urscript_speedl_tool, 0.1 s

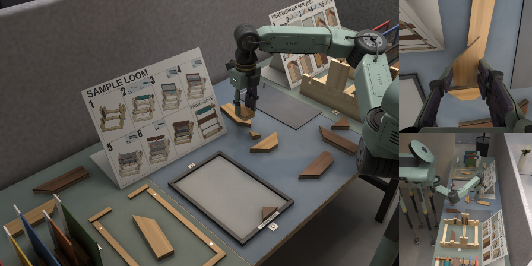R 149 758 1108, 4 100 0, 80 -3 60, 43. Base. Camera 1677, 0 62 79, 100 0 0

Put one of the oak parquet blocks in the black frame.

speedl(in_tool([-0.172, -0.162, 0.006, -0.09, -0.07, -1.45]), a=5)
rq_move(184)
set_base([0.000, 0.000, 0.00])
